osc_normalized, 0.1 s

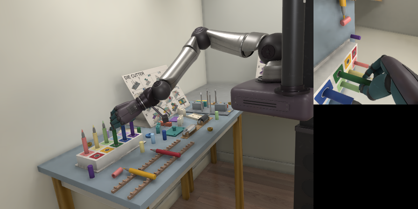R 475 462 120, 78 33 -53, -38 92 0, 4, tips 15 33 124, 16 59 125, 7 45 63, -10 43 56, -22 42 51. Base. Camera -356 853 420, 78 -58 -25, -61 -78 -11

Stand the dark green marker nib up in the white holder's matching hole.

[0.000, -0.001, -0.015, 0.000, 0.000, 0.000, 1.00, 0.000, 0.000, 0.000, 0.000, 0.000, 0.000, 0.000, 0.000, 0.000, 0.000, 0.000, 0.000, 0.000, 0.000, 0.000, 0.000, 0.000, 0.000]
